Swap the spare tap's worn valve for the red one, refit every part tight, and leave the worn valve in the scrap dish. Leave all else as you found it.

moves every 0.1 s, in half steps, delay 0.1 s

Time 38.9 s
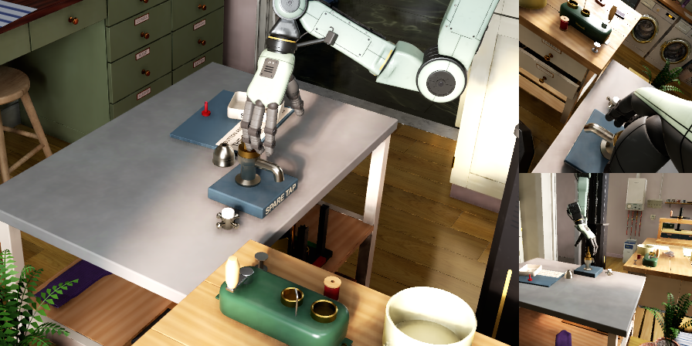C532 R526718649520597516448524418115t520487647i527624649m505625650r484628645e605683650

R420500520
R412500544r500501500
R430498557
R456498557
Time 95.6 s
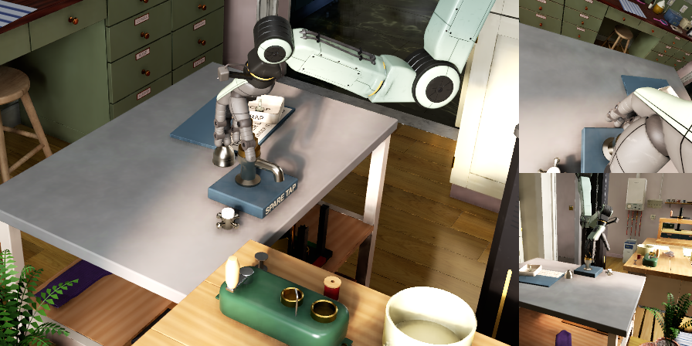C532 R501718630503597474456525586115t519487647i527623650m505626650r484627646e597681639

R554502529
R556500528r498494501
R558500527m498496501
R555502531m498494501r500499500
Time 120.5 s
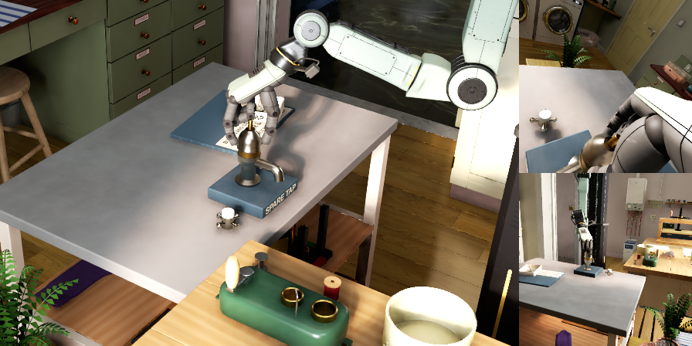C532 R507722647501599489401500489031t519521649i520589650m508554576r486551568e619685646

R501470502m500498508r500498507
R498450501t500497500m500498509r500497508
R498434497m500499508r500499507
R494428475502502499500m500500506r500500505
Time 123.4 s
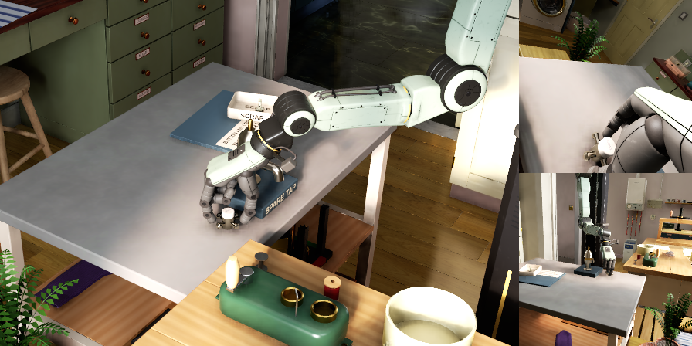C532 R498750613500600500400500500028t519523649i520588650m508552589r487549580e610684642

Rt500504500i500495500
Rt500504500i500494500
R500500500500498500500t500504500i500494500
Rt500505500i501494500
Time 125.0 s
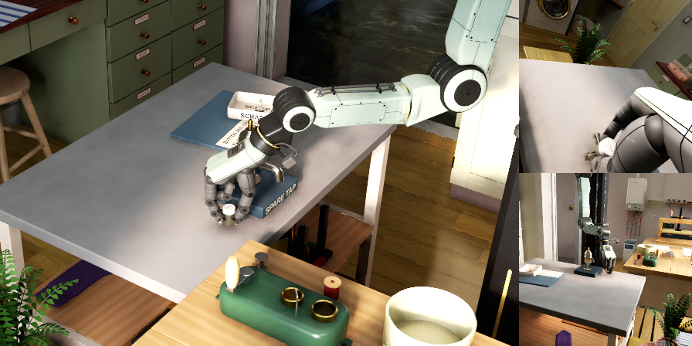C532 R498747613500600500400500495009t519534649i521572650m508552583r487549573e610684642

R503408512500494500500m500500496r500501497
R504398517500492500500
R505394518500492500500m500500497r500501497
R504392521502494499500t502516496m500501498
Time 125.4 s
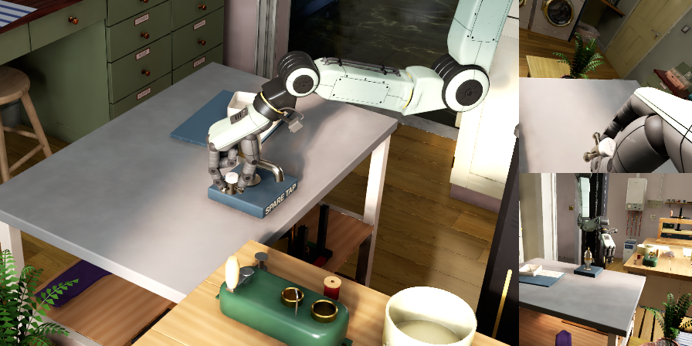C532 R499728615499600500400499491009t519535649i521572650m509553578r487550570e611684643

R509396532501494497500
R513406546499492498500
R516432566499492498500
R521458581501494497500
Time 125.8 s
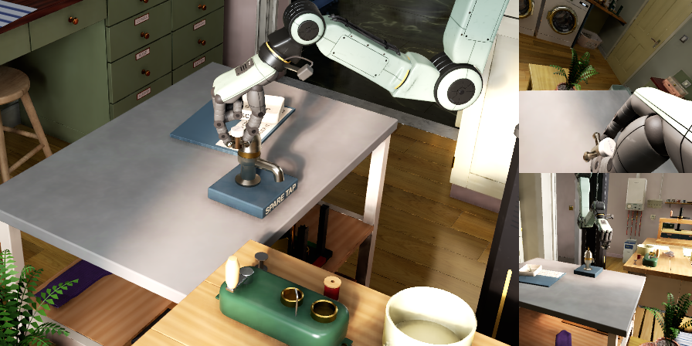C532 R501705622499600500401499485009t519535649i521572650m509554576r486551568e608684643

R522482583502494499500
R521498574502494499500
R517510560
R512518545500498500500
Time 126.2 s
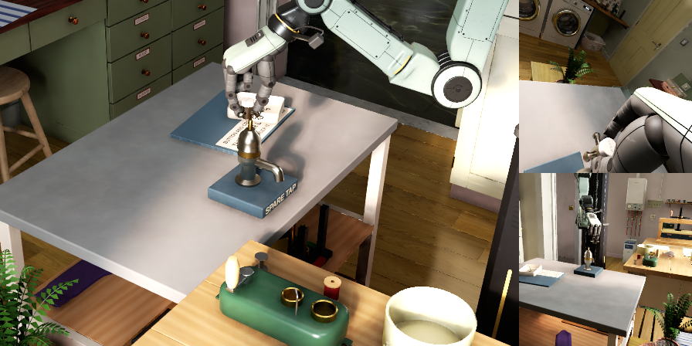C532 R506700640500600500402500481009t519535649i521572650m509554576r486551568e610684646

R507522526500498500500
R503522512502498499500
R500514504
hold
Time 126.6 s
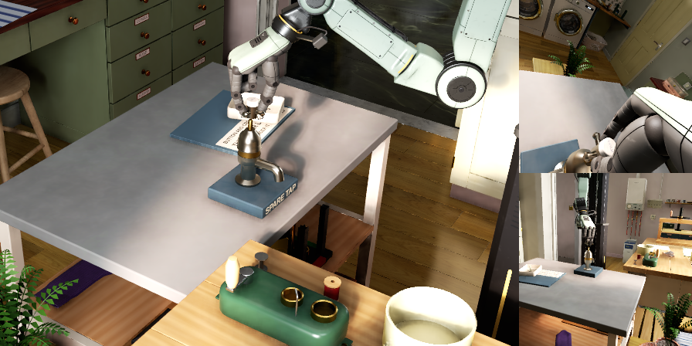C532 R508705646500600500402500479009t519535649i521572650m509554576r486551568e613684647

hold
hold
R500500500
R497502499
R497506499
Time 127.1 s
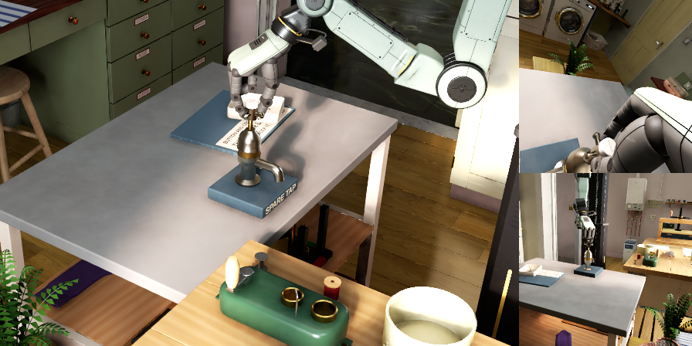C532 R507705646500600500402500479009t519535649i521572650m509554576r486551568e613684647

R500510500
R502512499
R500514500
R500514500
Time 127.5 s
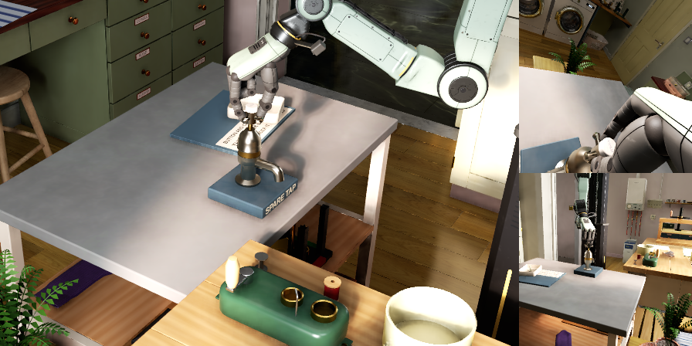C532 R507708646500600500402500479009t519535649i521572650m509554576r486551568e614684647

R500512500
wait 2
Rt502512497i502489497r500501500
Rt501504499i501496499r500501500
R500500500500498500500t500499500i500501500r500499500
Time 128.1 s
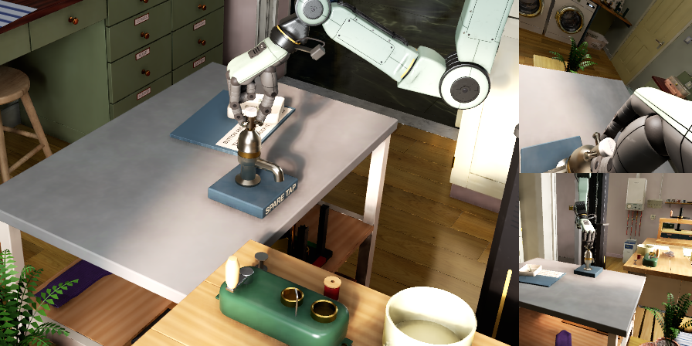C532 R507710646500600500402500479009t519535649i521572650m509554576r486551568e615684647

Rr500499500
Rt500499500
Rt500499500i500501500
R503498501t500497500i500503500
R504494502500502500500t500495500i499507500m500500502r500499503
R503486501t500497500i499507499m500497505r500499506
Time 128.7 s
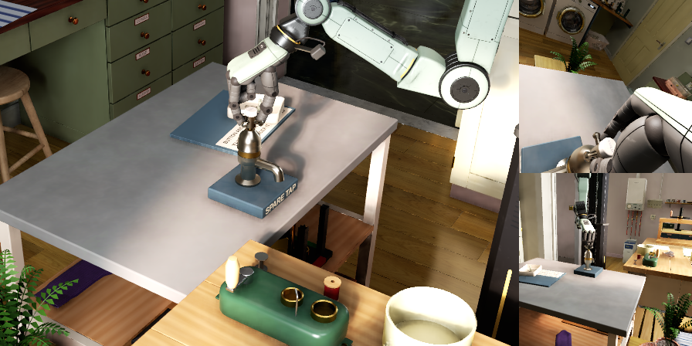C532 R507710646500600500402500478014t519532649i521575650m509554576r487551568e615684647

R502476499t500501500i499504500m499499508r500499506
R500468500t500503500m499500505r500499507
R498464501i500499500m500500503r500499506
R500470500m500500503
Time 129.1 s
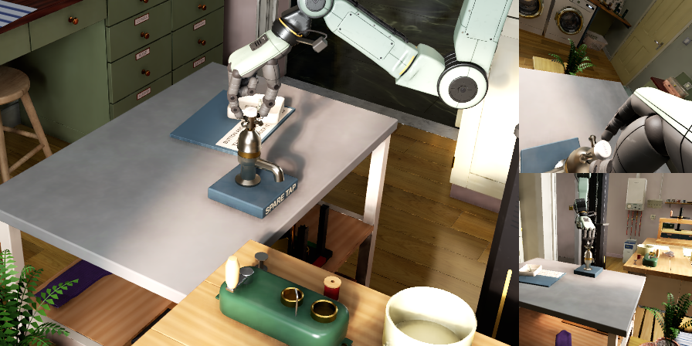C532 R508705646500600500402500479018t519530649i520582650m508552583r487549575e613684647

R500478500
R500488500m500500503r500500501
Rm500500503
hold
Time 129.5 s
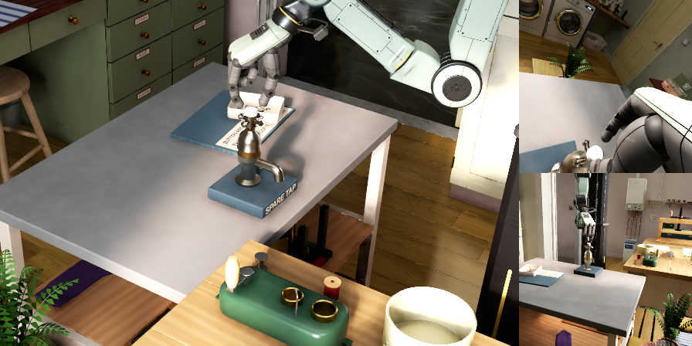C532 R508700646500600500402500479016t519531649i520581650m508552586r487548579e611684647

Rm500501502
Rt500503500i500498500
Rt500506500i500495500
R500500500500502500500
Rt500505500i501495500
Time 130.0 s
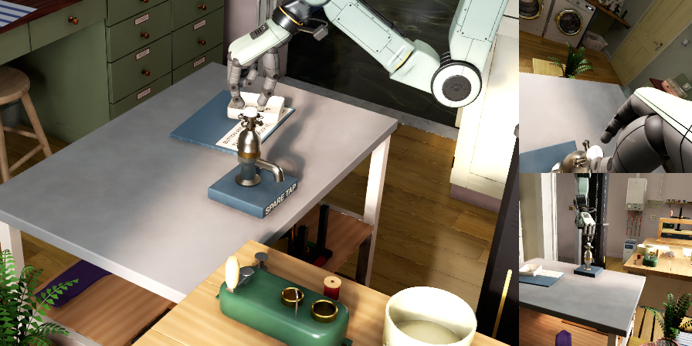C532 R508700646500600500402500479011t519535649i520578650m508552589r487548580e611684647

Rt500505500i501495500
Rt500505500i501495500
R500500500500502500500t500505500i500495500
Rt500504500i500495500
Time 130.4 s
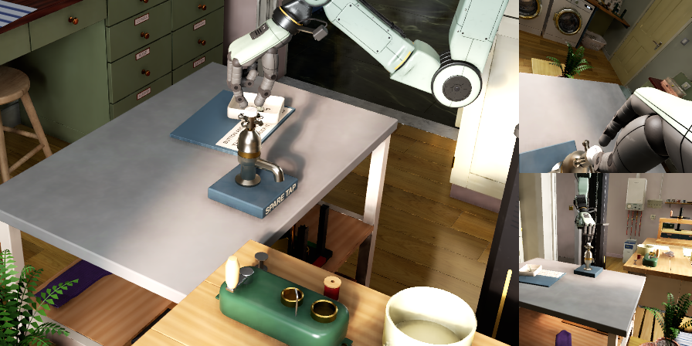C532 R508700646500600500402500480002t520541649i522572650m508552589r487548580e611684647

Rt501507498i501494498r500500499
R500504500t502521492i504480492m500500497r500500497
R500510500500496500500t500504499i501496499m499500500r500500499
R500516500t500504499i500496499m500500496r500500496
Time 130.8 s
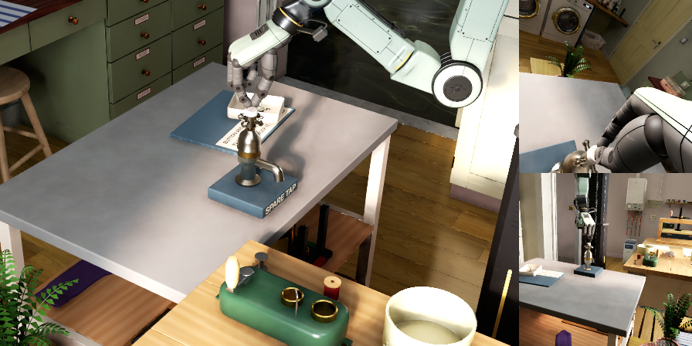C532 R508700646500600500402500480000t520550647i523564648m508552588r487548578e611684647

R501522502t499498501i499501501m500500496
R501532502t500503499i500498499r500500497
R501544502t501510497i501491497m500500496r500501497
R501554502t501514495i502486495m500500496r500501497
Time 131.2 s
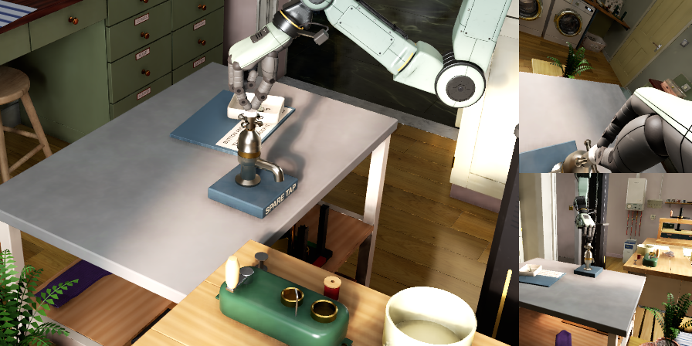C532 R508702646499600500402499479000t520548647i522564649m508553584r487548574e612684647

R498562501t502516494i503485494m500500496r500501497
R498566501t502515494m500500496r500501497
R488506500499500498500t501512496i502489496r500501497
R488506500m500501497r500501497
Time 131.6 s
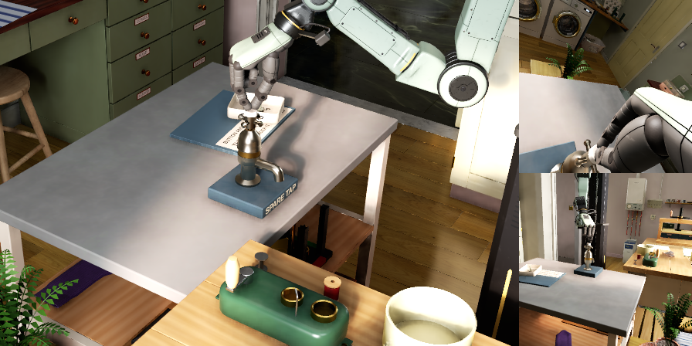C532 R508702646498600500402498479000t520550647i523564649m508553579r487550570e612684647

R490508499501500502500r500501498
hold
hold
Rt500494502i499504501m500500502r500499502
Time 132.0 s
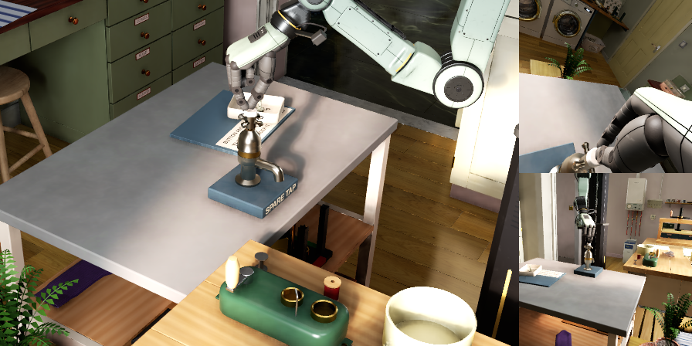C532 R506702646498600500402498479000t519551647i523564649m508554576r487551568e611684647

R497502502501500497500t501490502i499507501m500499509r500498509
R499500503501502494500t501485502i499511501m500499509r500498508
R506498501500502496500t500480501i498511500r500499507
Rt499477501i498511500m500500503r500499505
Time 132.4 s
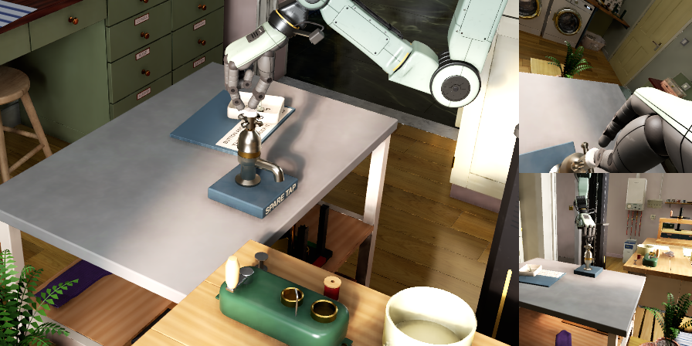C532 R506701646500600500402500480001t520542648i521573650m508553585r487549576e610684647

R507498500t500488500m500500503
R506500501t500499500
R503502501t500504500m500500502
Rt500504500
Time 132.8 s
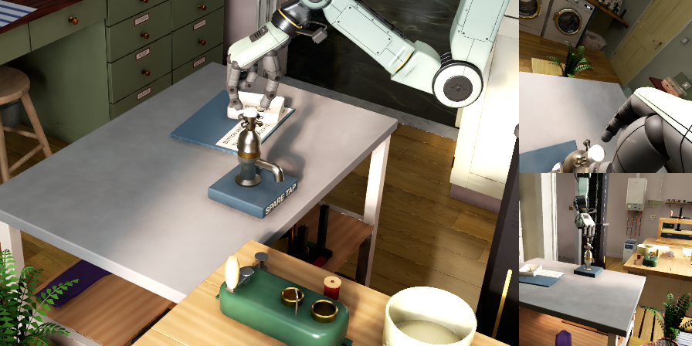C532 R507701647500600500402500480020t520528648i520582650m508553588r487548580e611684647

R501508502m500500501
R503518501
R502532499
R500540500
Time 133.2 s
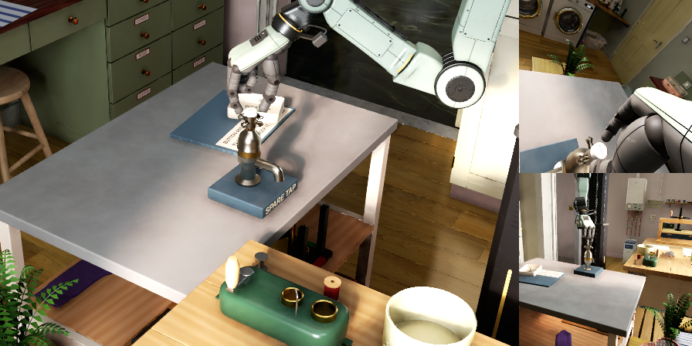C532 R508704647500600500402500480018t520530648i520582650m508553589r487548580e613684647

R500538500
R500528500
R500514500
R500504500
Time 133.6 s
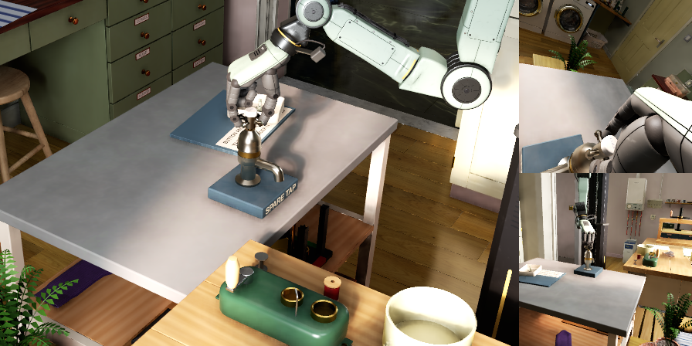C532 R508712647500600500402500480018t520530648i520582650m508553589r487548580e616684647

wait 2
Ri500498500
Rt500504500i501495500
Ri501495500
Rt500504500i501495500
